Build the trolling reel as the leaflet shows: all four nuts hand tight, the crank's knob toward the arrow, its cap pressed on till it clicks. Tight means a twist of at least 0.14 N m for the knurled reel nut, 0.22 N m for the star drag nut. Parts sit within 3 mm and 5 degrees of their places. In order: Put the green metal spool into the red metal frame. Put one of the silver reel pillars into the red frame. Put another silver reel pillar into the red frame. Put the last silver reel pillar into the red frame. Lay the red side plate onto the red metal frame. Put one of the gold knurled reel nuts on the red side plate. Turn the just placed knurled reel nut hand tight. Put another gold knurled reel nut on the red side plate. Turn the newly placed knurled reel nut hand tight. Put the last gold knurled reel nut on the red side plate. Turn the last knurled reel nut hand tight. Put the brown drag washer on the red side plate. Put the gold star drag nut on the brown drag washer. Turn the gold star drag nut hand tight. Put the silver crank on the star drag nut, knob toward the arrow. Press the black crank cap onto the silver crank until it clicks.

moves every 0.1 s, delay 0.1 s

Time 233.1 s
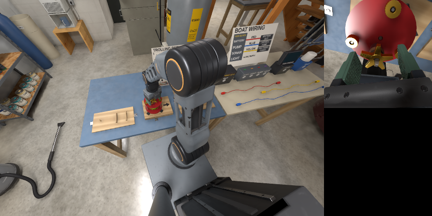C558 R483642355500600500577501564066e512537298 E478558

R500500499500496500500
R500500500500477500500
R499500500500456500500
R499500501500446500500
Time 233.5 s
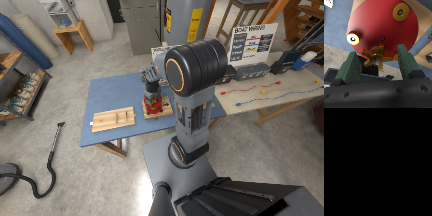C558 R483642355500600500551501586066e512537298 E478558

R499500500500445501500
R499500500500445501500
R499500500500445500500
R499500500500445500500
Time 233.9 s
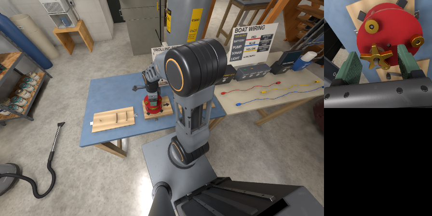C558 R482642355499600499470500595066e512537298 E478558

R500500500500445500500
R500500499501445500500
R499500499501445500500
R499500499500445500500
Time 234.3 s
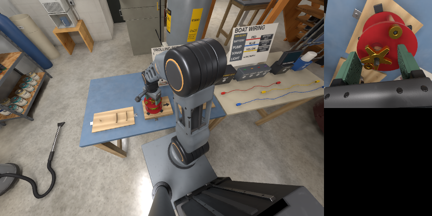C558 R482642354500600500409500541066e512537298 E478558

R500500499500445500500
R500500499500445500500
R500500499500445500500
R501500499500445500500
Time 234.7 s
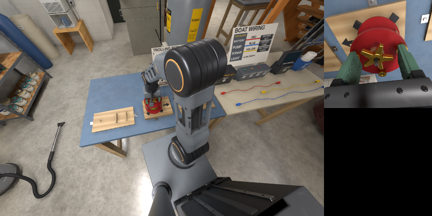C558 R482642354500600500408499460066e512537298 E478558

R501500499500445500500
R501500499500445500500
R501500500500445500500
R501500500500445500500
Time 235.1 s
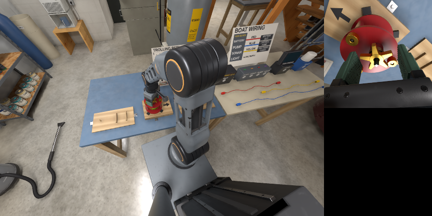C558 R483642354500600499469499405066e512537298 E478558

R501500500500445500500
R501500500500445500500
R501500500500445501500
R501500501500445501500
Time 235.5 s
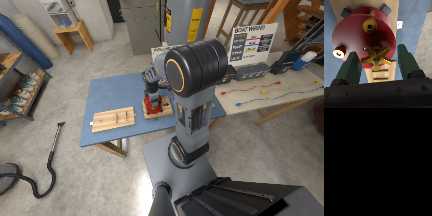C558 R483642354499600499550500413066e512537298 E478558

R501500501501449500460
R501500501501469500460
R500499500500489500460
hold
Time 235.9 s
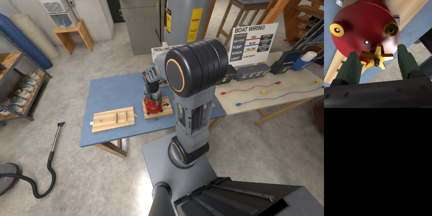C558 R483642354499600499585500447057e512536298 E478558

R500500500500500500460
R500500500500501500490
R500500500500501500490
R500500500500500500490
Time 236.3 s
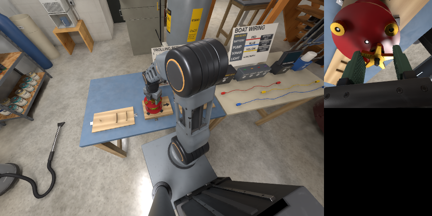C558 R483642354499600499585500447051e512536298 E478558

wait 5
R500500500500523500500
R500500499500546500500
R499500499500554500500
R499500499499555500500
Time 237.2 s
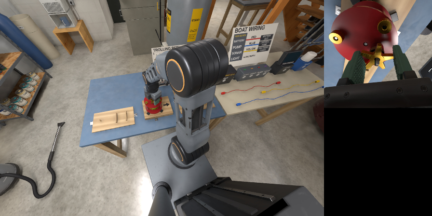C558 R483642354499600500554500416051e513536297 E478558

R499501500499555500500
R499501500499555500500
R499501500499556500500
R499501500499556500500
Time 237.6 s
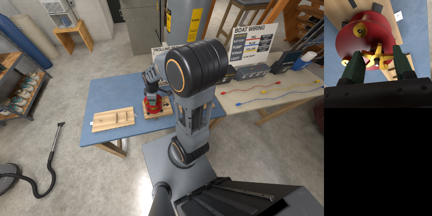C558 R483642354499600500473500404051e512536298 E478558

R499501500499555500500
R499501501499555500500
R499501501499555500500
R499501501499555500500
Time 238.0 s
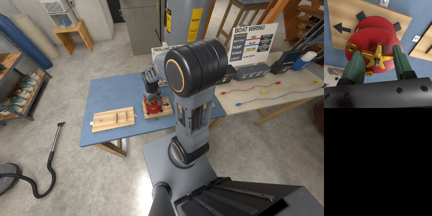C558 R482642354500600500410500456051e512537298 E478558

R499501501499555501500
R500501501499555501500
R500501501499555501500
R500501501499555501500
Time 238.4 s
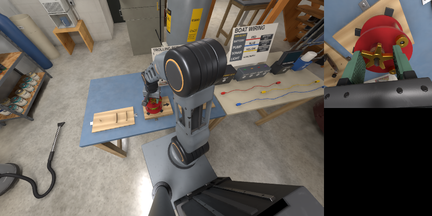C558 R482642354500600500407500537051e512537298 E478558

R500501501500555501500
R501501501500556501500
R501501501500555500500
R501501501500555500500
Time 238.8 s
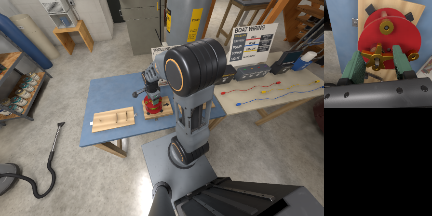C558 R483642355500600499465501594051e512537299 E478558

R501501501500555500500
R501501500500555500500
R501501500500556500500
R501501500500551500515
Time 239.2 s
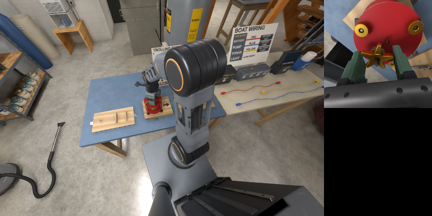C558 R483642355500600499547501588051e512537298 E478558

R501501500500532500500
hold
hold
R500500500500500500500
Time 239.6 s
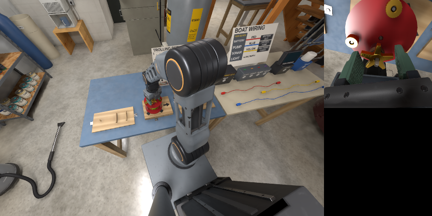C558 R483642355499600500577501564066e512537298 E478558

hold
R500500500500496500500
R499500501500476500500
R499500501500456500500
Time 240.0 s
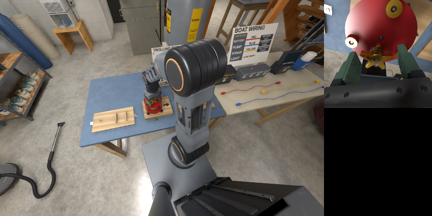C558 R483642355500600500572501569066e512537299 E478558

R499500500500447500500
R499500500500445500500
R499500500500445501500
R499500500500445501500
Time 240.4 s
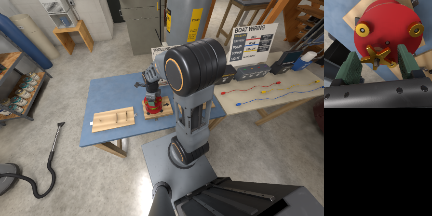C558 R483642355500600499501501600066e512537299 E478558

R500499500500445500500
R500500500500445500500
R499500499500445500500
R499500499501445500500
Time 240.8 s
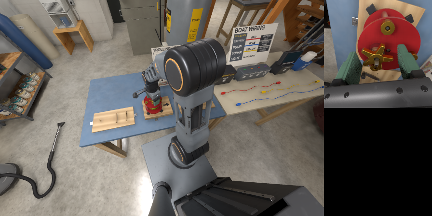C558 R482642355499600499426500568066e512537299 E478558

R500500499501445500500
R500500499500445500500
R500500499500445500500
R500500499500445500500
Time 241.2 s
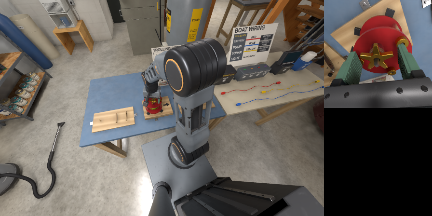C558 R482642354500600500400499490066e512537298 E478558

R501500499500445500500
R501500499500445500500
R501500499500445500500
R501500500500445500500
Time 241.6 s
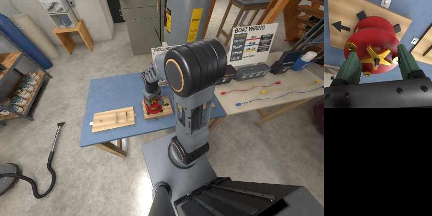C558 R483642354499600499441499420066e512537298 E478558

R501500500500445500500
R501500500500445500500
R501499500500445500500
R501499501500445501500
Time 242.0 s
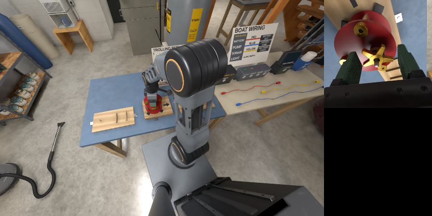C558 R483642354500600499520499402066e512537298 E478558

R501500501500445501500
R501500501501449500460
R500500500501468500460
R500500500500489500460
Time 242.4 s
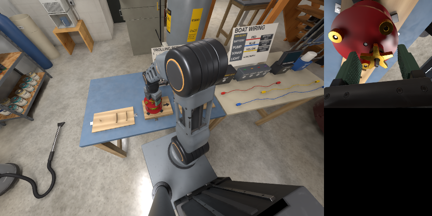C558 R483642354499600500583500444066e512536298 E478558

R500500500500499500460
R500500500500500500460
R500500500500500500490
R500500500500500500490
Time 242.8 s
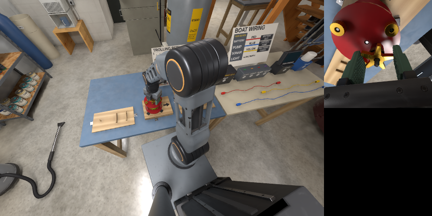C558 R483642354499600499585500447051e512537298 E478558

R500500500500500500490
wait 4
R500500500500524500500
R500500499500547500500
R499500499500554500500
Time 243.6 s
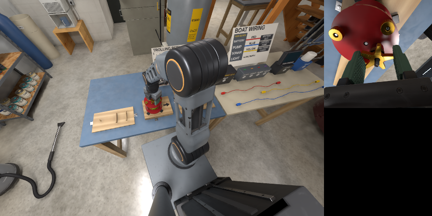C558 R483642354499600500562500421051e512536298 E478558

R499500499499555500500
R499500500499555500500
R499500500499555500500
R499500500499555500500
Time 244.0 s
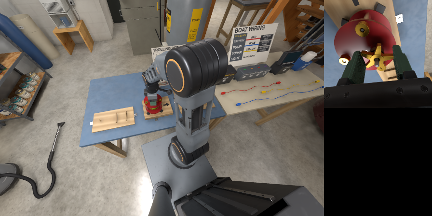C558 R483642354499600500483500401051e512536298 E478558

R499500500499555500500
R499500501499555500500
R499500501499555500500
R499500501499555500500
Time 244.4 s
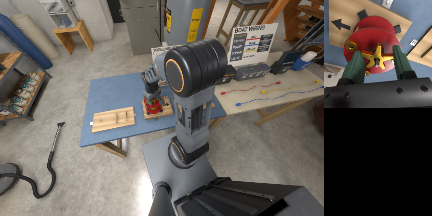C558 R482642354500600500422500438051e512537298 E478558

R499500501499555501500
R499500501499556501500
R500500501499555501500
R500500501499555501500
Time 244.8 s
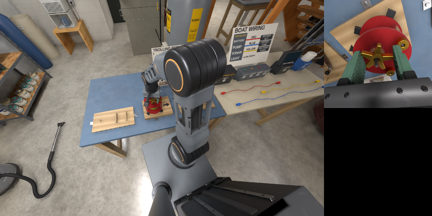C558 R482642354500600500404500527051e512537298 E478558

R500500501499555501500
R500500501499555501500
R501500501500555501500
R501500501500555501500
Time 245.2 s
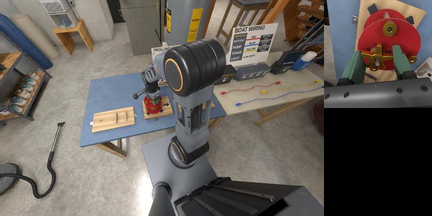C558 R483642355500600500456500590051e512537299 E478558

R501500501500555501500
R501500501500555501500
R501500500500555501500
R501500500500556501500
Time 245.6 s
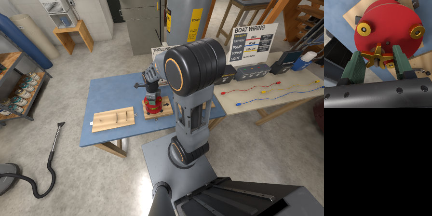C558 R483642355500600499537501593051e512537299 E478558

R501500500500551500515
R501500500500531500500
R500500500500511501500
hold
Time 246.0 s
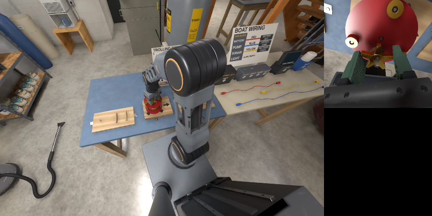C558 R483642355499600499577501564055e512537299 E478558

hold
hold
R500500500500496500500
R500500500500476500500
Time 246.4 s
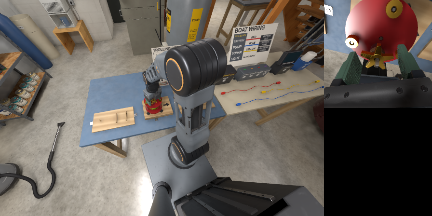C558 R483642355499600499575501566066e512537299 E478558

R500500501500456500500
R499500501501447500500
R499500500501445500500
R499500500500445500500
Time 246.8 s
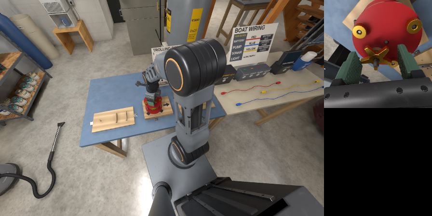C558 R483642355499600500511500599066e512537299 E478558

R499500500500445500500
R499500500500445500500
R499500499500445500500
R499500499500445500500
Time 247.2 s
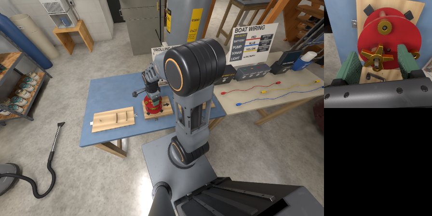C558 R482642355500600500434500575066e512537299 E478558

R500500499500445500500
R500500499500445501500
R500500499500444501500
R500500499500445500500
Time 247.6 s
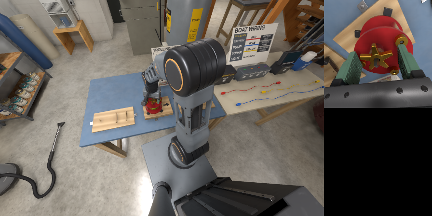C558 R482642354499600499400499500066e512537298 E478558

R500500499500445500500
R501500499500445500500
R501500500501445500500
R501500500501445500500
